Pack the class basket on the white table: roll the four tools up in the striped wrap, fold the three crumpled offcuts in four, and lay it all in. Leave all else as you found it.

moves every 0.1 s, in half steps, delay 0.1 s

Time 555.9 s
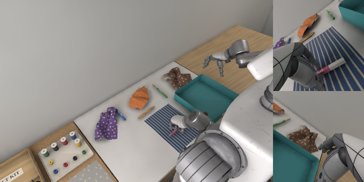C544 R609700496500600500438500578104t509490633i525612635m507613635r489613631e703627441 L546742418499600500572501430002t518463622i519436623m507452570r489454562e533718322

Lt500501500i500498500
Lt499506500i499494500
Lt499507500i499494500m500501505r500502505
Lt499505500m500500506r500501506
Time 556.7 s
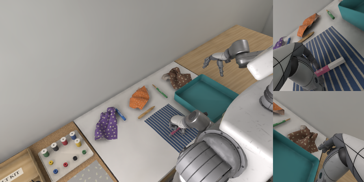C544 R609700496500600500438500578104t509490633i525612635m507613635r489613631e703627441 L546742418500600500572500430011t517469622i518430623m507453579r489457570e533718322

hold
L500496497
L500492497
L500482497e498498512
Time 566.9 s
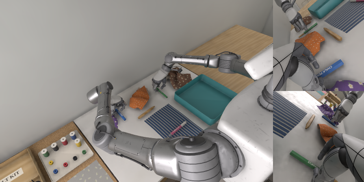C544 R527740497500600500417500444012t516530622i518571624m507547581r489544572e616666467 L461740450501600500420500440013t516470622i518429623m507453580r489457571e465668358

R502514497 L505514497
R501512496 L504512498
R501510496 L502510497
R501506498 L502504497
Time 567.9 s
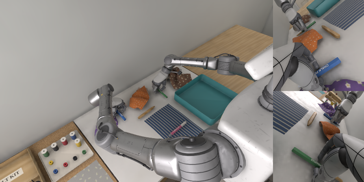C544 R527742497500600500417500444012t516530622i518570623m507547581r489544572e615667466 L461743450501600500420501440013t516470622i518429623m507453580r489457571e467669359

Rt501504500 Lt501496500
Rt501505500i500495500 Lt501495500i501505500
Rt501505500i500495500 Lt501494500i501505500
Rt501505500 Li501505500
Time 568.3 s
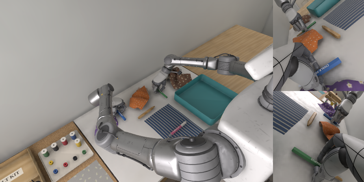C544 R527742497500600500417500444003t517537622i518565623m507547580r489544572e615667466 L461743451501600500420501440005t517464623i519434623m507453580r489457571e467669359

Rt501505500i501496501 Lt500498500i500501500
Rt500502499i500499499r500500499 Lt500495498i500505498m500500498r500500499
Rt500504498i500496498m500500497r500500497 Lt501494498i501506498m500500496r500500497
Rt500504498i500496498
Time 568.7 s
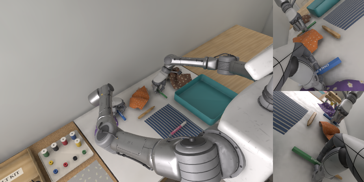C544 R527743497500600500417500444001t518539622i519564623m507547580r489544571e615667466 L461743451501600500420501440004t517463622i518435623m507453578r489456570e467669359

Rt500505499i501495499m500500496r500500497 Lm500500497r500500497
Rt500504499m500500497r500500497 Lm500500497r500500497
Rt500504499m500500497r500500497
Rm500500497r500500497 Lm500500497r500499497
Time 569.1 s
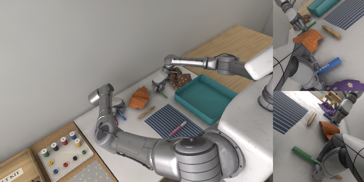C544 R527742497500600500417500444000t518539622i519564623m507547575r489544567e615667466 L461743451501600500420501440003t517463622i519435624m507453574r489456566e467669359

hold
Rm500500497r500501497 L501500496m500500497r500499497
R502498497 L501498496
R502494497m500500497r500501498 L502494497
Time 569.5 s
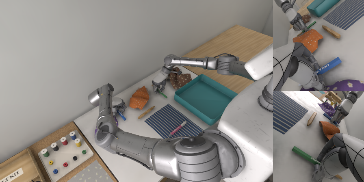C544 R527742497500600500417500444000t518539622i519564623m507547572r489544563e615667466 L461743451501600500420501440003t517463623i519435624m507453571r489455563e467669359

R502490497 L504488498m500499499r500499499
R501484498t500505498m500501498r500501499 L504484498
R500480497 L504480498
R501476496t500505499i500496499e499486507 L507478498
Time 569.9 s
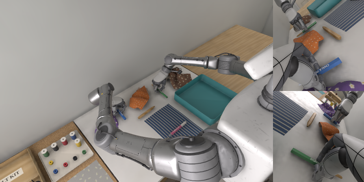C544 R527740497500600500417500444000t518540622i519562623m507548569r489546562e616666467 L462740451500600500420500440004t517463623i519435624m507452570r489454562e466669358

R502472497 L512476497
R504464498500502500500 L520476491500496500500
R502456497500504500500t501505498i501495498 L532474482500490500500e482506465
R505448497500506500500 L541472474500486500500e479510450
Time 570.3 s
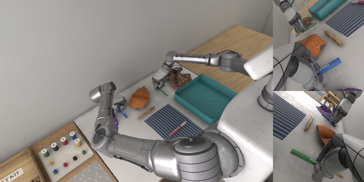C544 R527733497500600500416500445000t518540623i519562624m507548569r489546562e620663469 L466736450500600500422500438004t517463623i519435624m507452570r489454562e463670352

R505442494 L549470470501482498500e481514447
R507442495500506500500 L553472468501482498500
R507444495500506500500 L553474468500480500500
R511454493499508502500 L552480473498478499500
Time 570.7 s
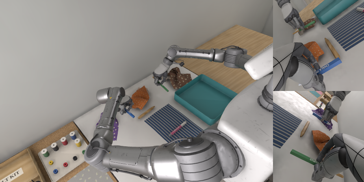C544 R529721496500600500414500449000t518540622i519562624m507548569r489546562e625658471 L476730444499600500431500427004t517463623i519435624m507452570r489454562e459673340

R515466491499510502500 L553488475498474499500
R520478491500512500500 L554494477500470500500
R523486490500514500500 L555498479501468498500
R524490486500514500500 L556500481501466498500
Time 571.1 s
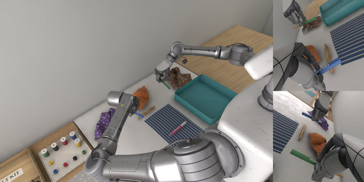C544 R532716494500600500410500456000t518540622i519562624m507548569r489546562e633656472 L487728439500600500448500415004t517463623i519435624m507452570r489454562e461679332

R524490486500514500500 L556502481500466500500
R526492487500516500500 L555502482500466500500
R523492487500516500500 L555502482500466500500
R523492487500514500500 L553502481500464500500
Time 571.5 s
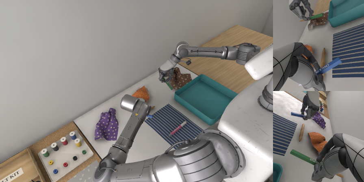C544 R538715492500600500405500468000t518540622i519562624m507548569r489546562e641655471 L500729435500600500475500403004t517463623i519435624m507452570r489454562e469690328

R523490487500514500500 L555502479500464500500
R524492486500514500500e530490498 L555502479500466500500
R524492486500514500500 L555502482500466500500
R524490486500516500500 L555502482499466502500
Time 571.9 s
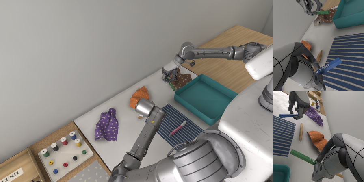C544 R542713490500600500403500477000t518540622i519562624m507548569r489546562e649653470 L510729432501600500497500400004t517463623i519435624m507452570r489454562e481701326

R524492486500516500500 L555502482499466502500
R524492486500514500500 L553502481499466502500
R523490487500514500500 L553502481500464500500
R523490487500514500500 L555502479500466500500
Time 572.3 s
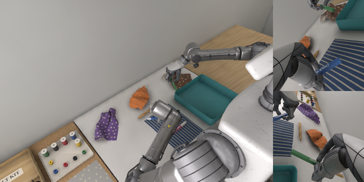C544 R548711487500600500401500489000t518540622i519562624m507548569r489546562e656653468 L523730428501600500527500404004t517463623i519435624m507452570r489454562e496709327

R524492486500514500500 L553502481499466502500
R522492485500514500500 L553502481499466502500
R521492486500514500500 L552504483499468502500
R518494486500514500500 L545506485500472500500
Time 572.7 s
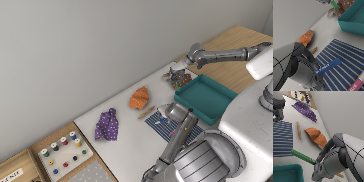C544 R552710485500600500400500498000t518540622i519562624m507548569r489546562e662652466 L533730425500600500547500412004t517463623i519435624m507452570r489454562e512714328

R514494488500512500500 L538510487500478500500e545508508
R510494490500510500500 L529514490500482500500
R506496489500508500500 L523516493499488502500
R505500491500506500500 L518518494499492502500
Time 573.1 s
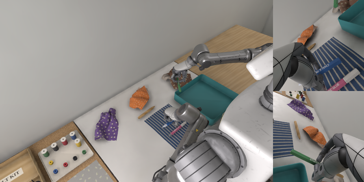C544 R555710483500600500400500506000t518540622i519562624m507548569r489546562e666653464 L540733423500600500559500419004t517463623i519435624m507452570r489454562e520716328

R505498491500504500500 L518516494500494500500
R503498492500504500500 L512512494500494500500
R502498494 L508508496
R501498496500502500500 L502504497500498500500
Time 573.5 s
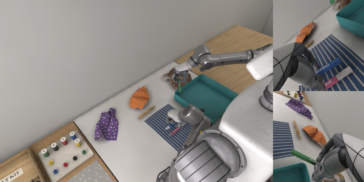C544 R556710482500600500400500509000t518540622i519562624m507548569r489546562e667653464 L543736423499600500562500421004t517463623i519435624m507452570r489454562e523716328

hold
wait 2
L501500498
L500502500
L499504502500498497500
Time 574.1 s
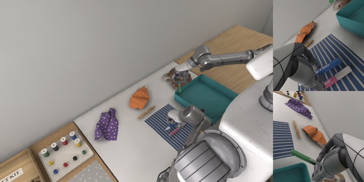C544 R556710482500600500400500510000t518540622i519562624m507548569r489546562e667653464 L543736423500600500562500422004t517463623i519435624m507452570r489454562e524716328

L499508502498496496500
L498512503497494498500
L498512503497494498500
L498512503497494498500
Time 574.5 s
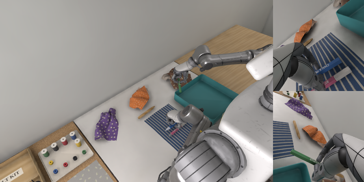C544 R556710482500600500400500510000t518540622i519562624m507548569r489546562e667653464 L542739424501600498565498424004t517463623i519435624m507452570r489454562e525716329

L498510503497496498500
L499506502
L498502499
L498500499
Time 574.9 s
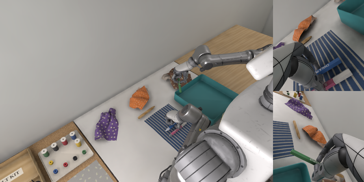C544 R556710482500600500400500510000t518540622i519562624m507548569r489546562e667653464 L542741424503600496566495425004t517463623i519435624m507452570r489454562e526716329

L500500497500498500500
hold
hold
L498500499t500496498i500504498
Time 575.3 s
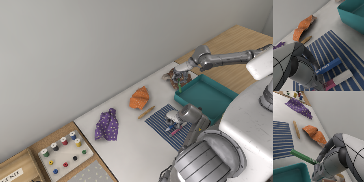C544 R556710482500600500400500510000t518540622i519562624m507548569r489546562e667653464 L542741424503600496567495426004t517463623i519435624m507452570r489454562e526716329

L497500500t500499500i500501500
Lt500501500i500499500
hold
Lt500501500i500499500
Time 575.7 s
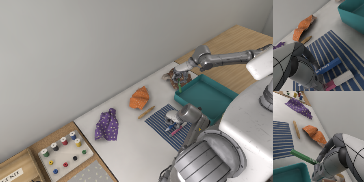C544 R556710482500600500400500510000t518540622i519562624m507548569r489546562e667653464 L542741425503600496567495426005t517464623i519433624m507452570r489454562e526716330

Lt500501500
Lt500504500i500497500
hold
hold
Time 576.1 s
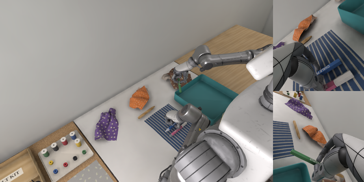C544 R556710482500600500400500510000t518540622i519562624m507548569r489546562e667653464 L542741425503600496567495426008t517466623i519432624m507452570r489454562e526716330

Lt500501500
hold
Lt500501500i500499500
L498494499
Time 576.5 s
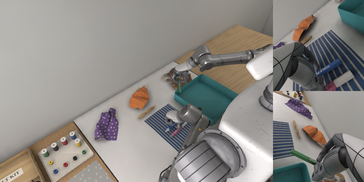C544 R556710482500600500400500510000t518540622i519562624m507548569r489546562e667653464 L542741425503600496567495426011t517468622i519430624m507452570r489454562e526716330

L498490499
L501482498m500501503r500501503
L501474498i499500500m500501506r500501505e494496513
R498498496 L498468499m500500507r500502507
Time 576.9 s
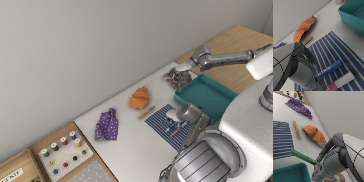C544 R556710482500600500400500510000t518540622i519562624m507548569r489546562e667653464 L542737425503600496567495426011t517468622i518430624m507453574r489455566e526716331

R498500493501502498500 L491466498500502500500t500501500i499499500m500500506
R497500488501504498500 L480466497t499504500i499497500m500500504r500501504
R496502479500508500500 L466470498502504501500
R495502471500512500500t500505499i501494497 L447472496502508501500m500500502
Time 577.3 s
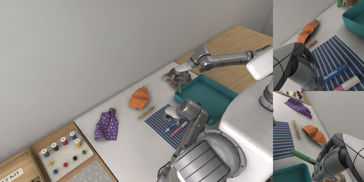C544 R555710480500600500401500513000t518540622i519562624m507548569r489546562e667655463 L538731425503600496566495425015t516471623i517427624m507453579r489457570e523715332

R493504464500516500500 L433476495502510501500r500500501
R492506458500518500500 L425478494502510501500
R492508458500518500500 L425480494503510502500i500500499e440490488
R492508458500518500500 L424478496503510502500e427484488
